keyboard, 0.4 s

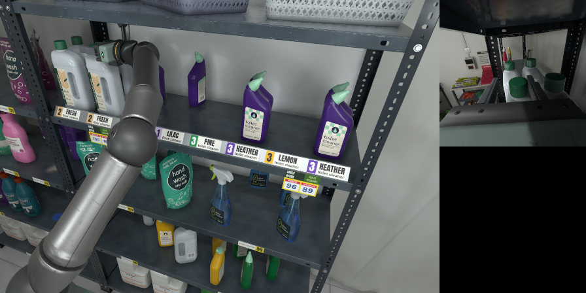R -413 221 919, -90 2 43, 43 0 90, 56. Base. Camera 1240, 2 54 84, 100 -3 0

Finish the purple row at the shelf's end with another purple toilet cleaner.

> d35 r2 s14 e1 x1
